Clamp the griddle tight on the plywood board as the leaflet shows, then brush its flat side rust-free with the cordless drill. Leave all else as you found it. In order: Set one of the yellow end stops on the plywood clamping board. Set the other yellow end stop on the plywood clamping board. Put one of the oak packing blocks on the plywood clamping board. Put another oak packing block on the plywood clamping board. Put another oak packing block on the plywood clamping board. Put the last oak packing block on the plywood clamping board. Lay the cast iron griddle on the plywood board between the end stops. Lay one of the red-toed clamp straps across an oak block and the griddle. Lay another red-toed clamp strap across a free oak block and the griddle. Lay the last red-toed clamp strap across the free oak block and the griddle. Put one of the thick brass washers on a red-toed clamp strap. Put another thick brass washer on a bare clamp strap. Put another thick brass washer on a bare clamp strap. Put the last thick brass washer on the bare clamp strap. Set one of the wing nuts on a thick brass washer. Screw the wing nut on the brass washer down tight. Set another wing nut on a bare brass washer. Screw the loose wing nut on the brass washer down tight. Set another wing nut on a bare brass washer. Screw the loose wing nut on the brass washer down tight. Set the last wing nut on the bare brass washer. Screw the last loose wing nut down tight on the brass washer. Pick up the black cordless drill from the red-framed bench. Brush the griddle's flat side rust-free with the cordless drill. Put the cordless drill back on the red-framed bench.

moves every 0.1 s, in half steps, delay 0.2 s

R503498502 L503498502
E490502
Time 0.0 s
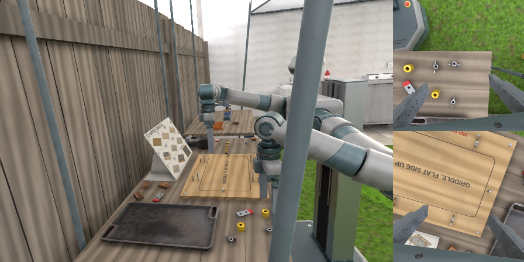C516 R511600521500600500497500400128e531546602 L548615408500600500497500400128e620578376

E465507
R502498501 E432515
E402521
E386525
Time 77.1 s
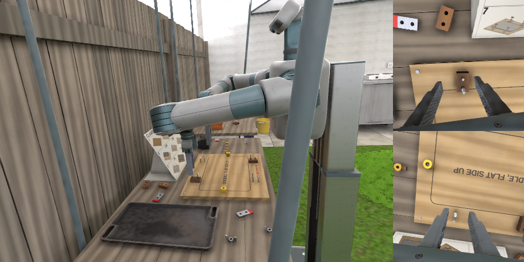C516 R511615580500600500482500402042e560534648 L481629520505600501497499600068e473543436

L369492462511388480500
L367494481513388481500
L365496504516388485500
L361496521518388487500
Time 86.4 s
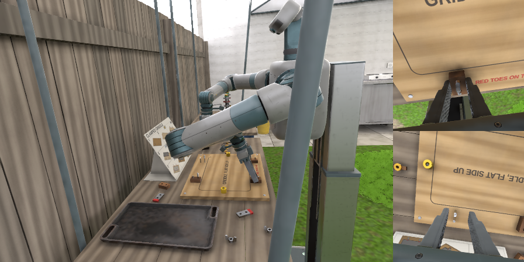C516 R511615580500600500482500402042e560534648 L563643511537593493518500598031e482569453

hold
hold
R475504474500504502526 L502500500500500502511
R448508446503510506500
R414514416503514508500 L502500498
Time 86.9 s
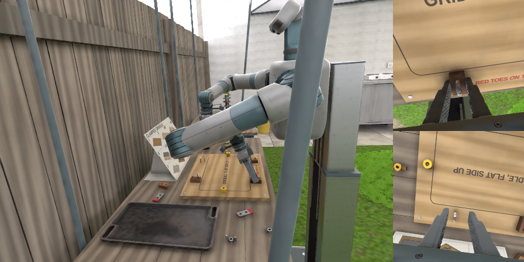C516 R511615580500600500482500402042e560534648 L563643511537592493518500598032e482569452

R392518397504518509500 L501496496
R382522385504520511500e359520403 L501478496
R377522382504522513500 L502454498
R377522380504522513500 L502430500
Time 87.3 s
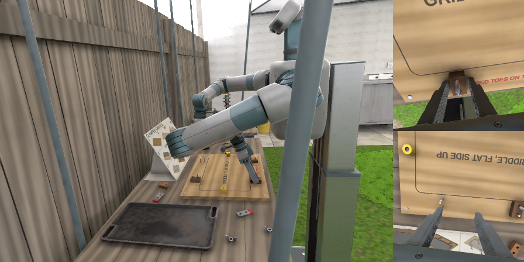C516 R495618565496600502473501404068e540538636 L563643511537593493518500598042e482569453

R377522380504522513500 L502414500
R375522380504522513500 L504416497
R375522380504522513500 L502428498
R377522380504522513500 L501454496
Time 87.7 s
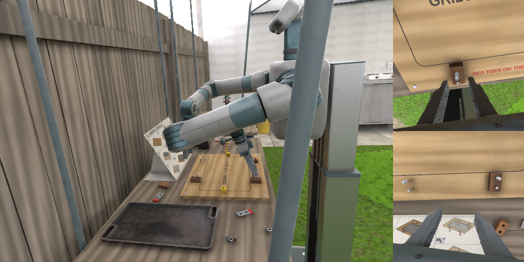C516 R477622549491599505463501407068e524540623 L563633511536593494518500598042e481564454

R380526383504522513500
R397540399502518512500
R417554419502514512500
R446566447 L502498500
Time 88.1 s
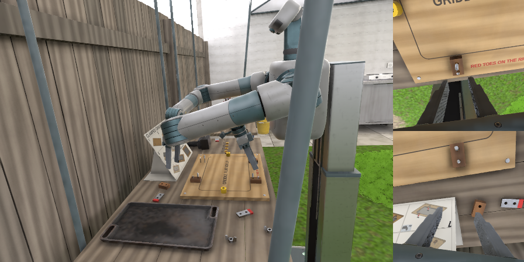C516 R458626531486599509452501412068e508544601 L563626511537593493518500598042e479558455

R468566471501506506500
R486548488
hold
R500508498
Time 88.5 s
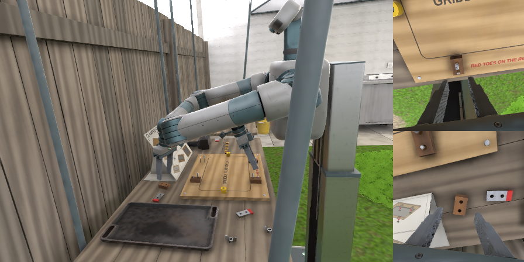C516 R449636522483598511448500415068e503550587 L563626511537593493518500598042e479558456

hold
hold
hold
hold
hold
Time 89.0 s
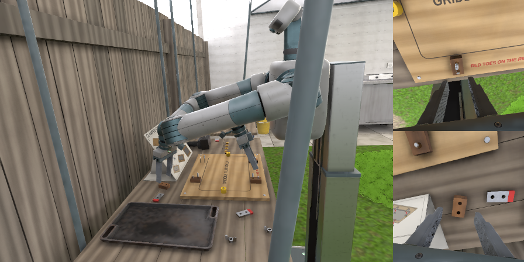C516 R448638522482598511447500415068e503552586 L563626511537593493518500598042e479558456

R502498500
L502500500
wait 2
R500512500500498500482
R500526500
R500538500
R500542500 L502498500
R500542498
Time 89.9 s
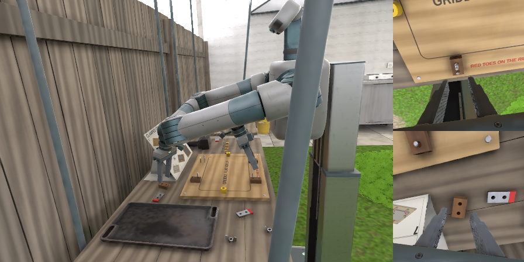C516 R448640522482598511448500415050e503553586 L563626511537593493518500598042e479558456

R500540498
R502528500
R502514500
hold
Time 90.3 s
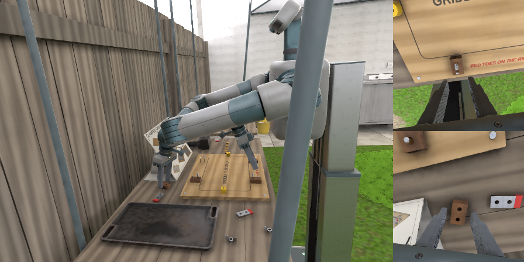C516 R448647522483598511448500415050e504558584 L563626511537593493518500598042e479558456

R502500500500498500475
hold
hold
hold
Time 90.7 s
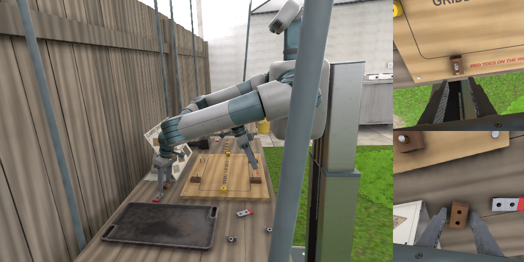C516 R448649522482598511448500415045e504558584 L563626511537593493518500598042e479558456

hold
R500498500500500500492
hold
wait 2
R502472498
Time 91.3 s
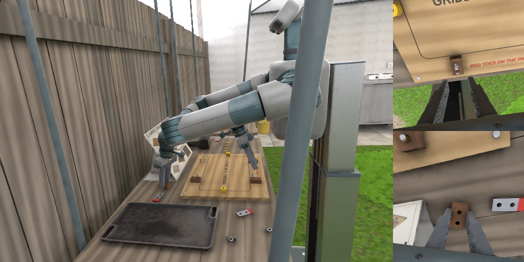C516 R448649522482598510449500414031e504558584 L563626511537593493518500598042e479558456

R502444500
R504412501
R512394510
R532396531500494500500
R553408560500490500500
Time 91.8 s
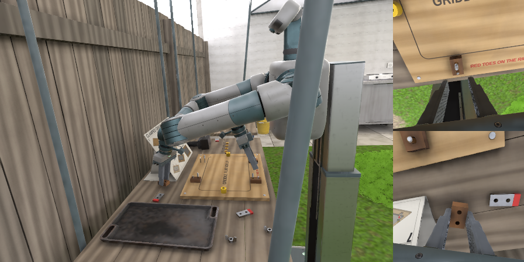C516 R448642522482598510449500414032e503555585 L563626511537593493518500598042e479558456

R577438590500486500500
R595464611500482500500
R605486621502480498500
R610496627502478498500
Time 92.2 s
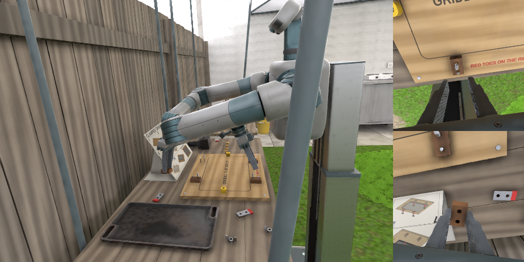C516 R454627530481598509452499412031e507546597 L563626511537593494518500598042e479558456

R610498627502478498500
R612498626502478498500
R612498626500478498500
R612500626500478498500e638482616
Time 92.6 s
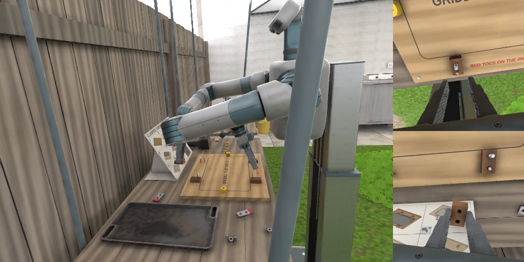C516 R472626552480598507464500407031e526543624 L563626511537593493518500598042e479558456

R610500625500478500500e647480606
R604502618502480500500e647480594
R586514592502484500500e622488570
R560528564502488498500e585500544
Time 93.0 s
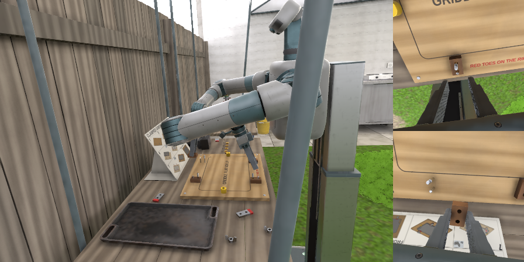C516 R487626570479598505475499403031e543541638 L563626511537593493518500598042e479558455

R535526534
R515518516
hold
hold
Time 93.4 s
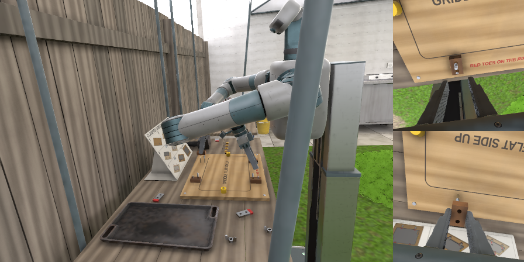C516 R499629582480598503482500402031e559540647 L563626511537593493518500598042e479558455

hold
hold
hold
R502502498
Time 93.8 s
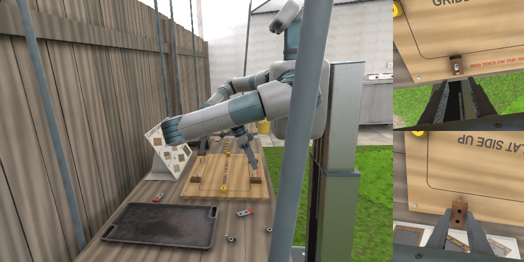C516 R499630583480598504482500402031e559540647 L563626511537593493518500598042e479558455

R504506497
R504510499
R504512499
R502512500
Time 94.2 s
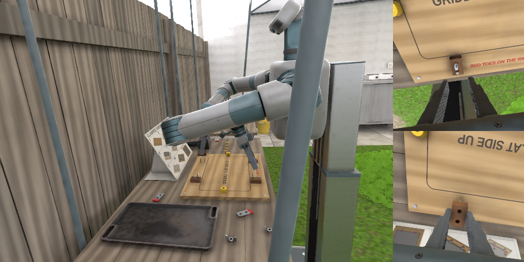C516 R499631583480598504482500402031e559540647 L563626511537593493518500598042e479558455

R502512498
R502512498
R502512498
R502512498
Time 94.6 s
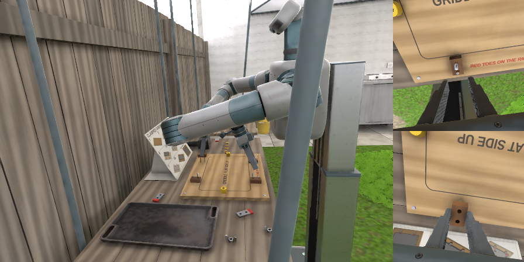C516 R499633583480598504482500402031e560541647 L563626511537593493518500598042e479558455

R502512498
R502512500
R502512500
R502512500
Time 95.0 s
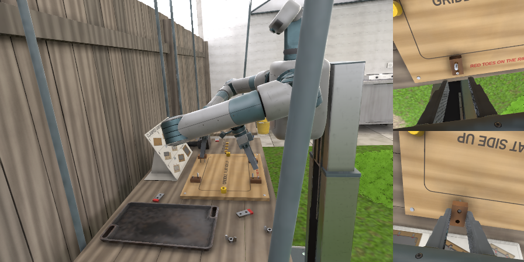C516 R499636583480598504482500402031e559542647 L563626511537593493518500598042e479558455

R502512500
R502512500
R502514500
R502514500
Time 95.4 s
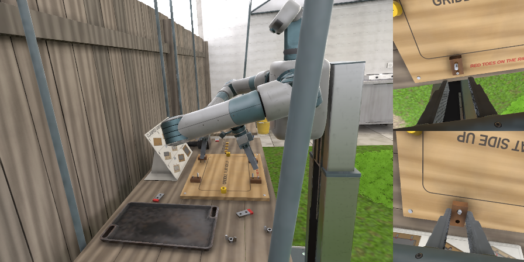C516 R499638583480598503482500402031e559544646 L563626511537593493518500598042e479558455

R502514500
R504512499
R502512500
R502512500
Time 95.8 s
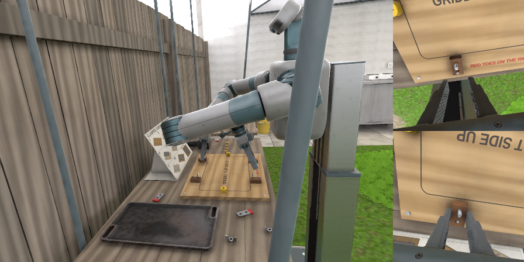C516 R499640583480598503482500402031e559545646 L563626511537593493518500598042e479558455

R502514500
R502514500
R502512500
R502498498500500500500
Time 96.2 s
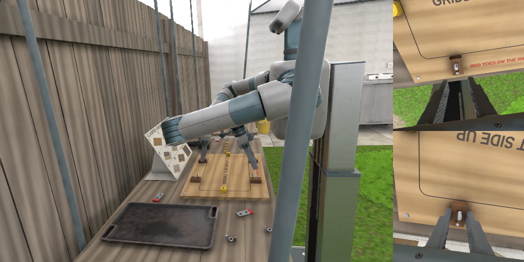C516 R499642583480598503482500402031e559546646 L563626511537593493518500598042e479558455

hold
hold
hold
hold
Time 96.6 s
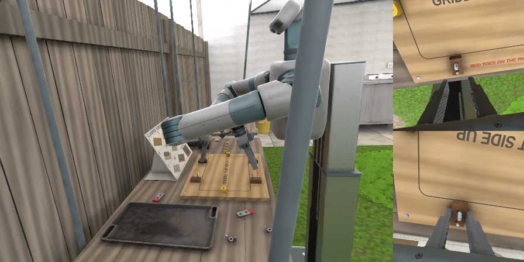C516 R499643583479598503482500402031e559546646 L563626511537593493518500598042e479558455

hold
hold
R504500499
R504502499
R504506499
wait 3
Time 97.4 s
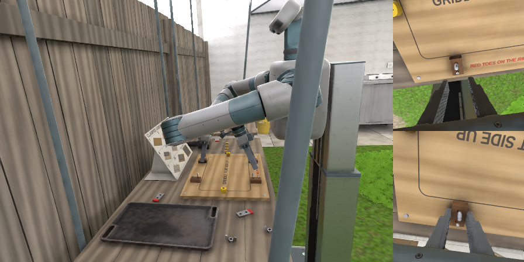C516 R499643583479598504482500402031e559547646 L563626511537593493518500598042e479558455

hold
hold
R504504497
R502504500
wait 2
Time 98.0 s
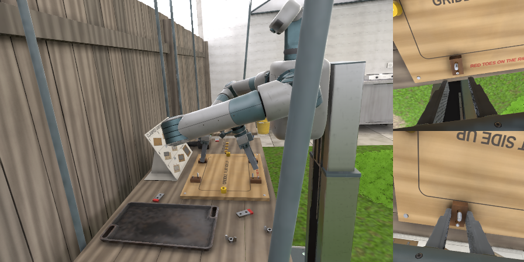C516 R499643583479598503482500402031e559547646 L563626511537593493518500598042e479558455

R502504500500498498500
hold
R502504498
R500504498
R500504500
R500504502
hold
R502504502
hold
R504504501
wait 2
R506506499
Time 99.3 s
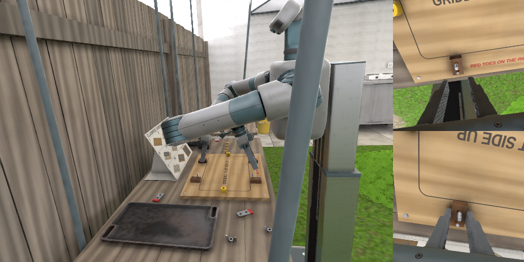C516 R499643583479598503483499401031e559547646 L563626511537593493518500598042e479558455

R506504497
R504504497
R503504495
hold
R501506496
R499504496
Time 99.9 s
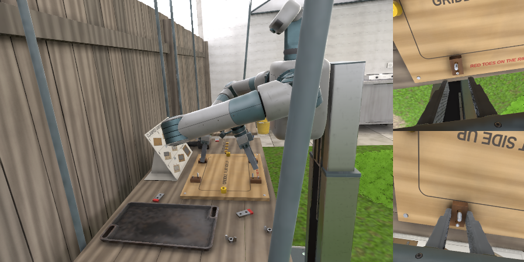C516 R499643583479598503483500401031e559547646 L563626511537593493518500598042e479558455

hold
R499504496
R502504498
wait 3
R502504498500502498500
R500504498
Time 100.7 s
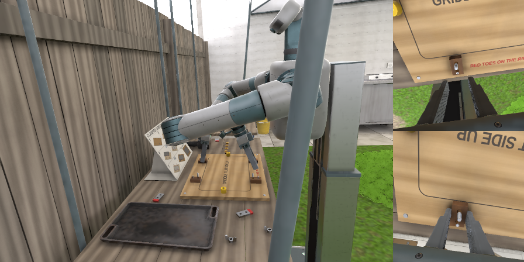C516 R499643583479598503483500401031e559547646 L563626511537593493518500598042e479558455

R498504500
hold
R498504502
R499504504
R501504506
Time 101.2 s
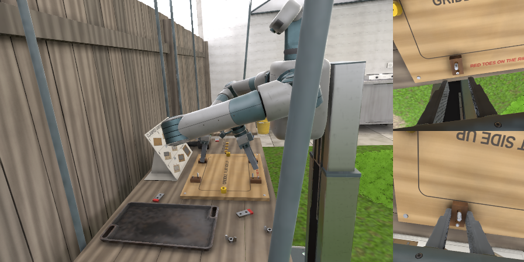C516 R499643583479598503482500402031e559547646 L563626511537593493518500598042e479558455

hold
R505504505
hold
R507504507
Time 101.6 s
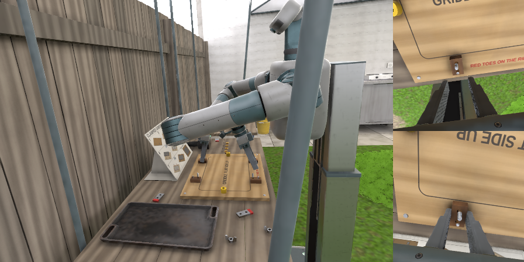C516 R499643583479598503482499402031e559547646 L563626511537593493518500598042e479558455

hold
R511504506
R513506504
hold
R508506501504502497500
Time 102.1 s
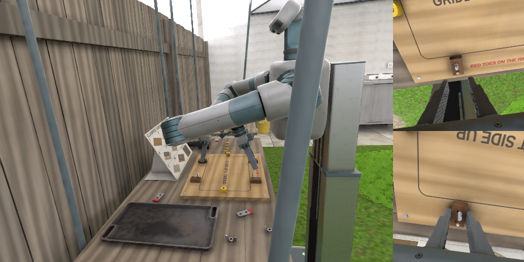C516 R499643583479598502482499402031e560547646 L562626511537593493518500598042e479558455

R506504499
R503506495
R501506496
R501504494
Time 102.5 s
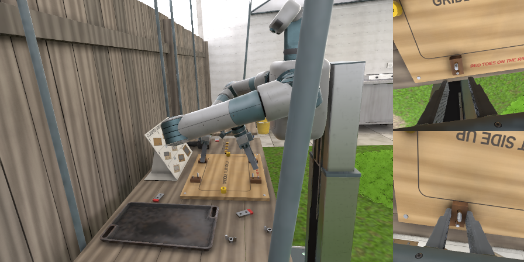C516 R499643583479598503482499402031e559547646 L563626511537593493518500598042e479558456

R499504494500498498500
hold
R499504494500496498500
R499504494500496498500
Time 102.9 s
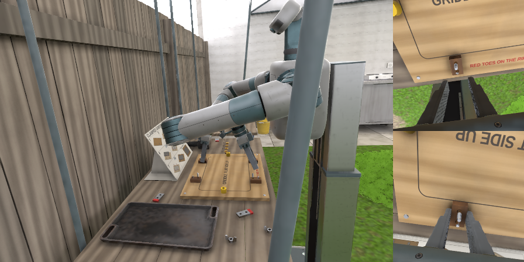C516 R499643583479598504482500402031e559547646 L563626511537593493518500598042e479558456

R501504494
R503504493
hold
R503502491
R500504490
hold
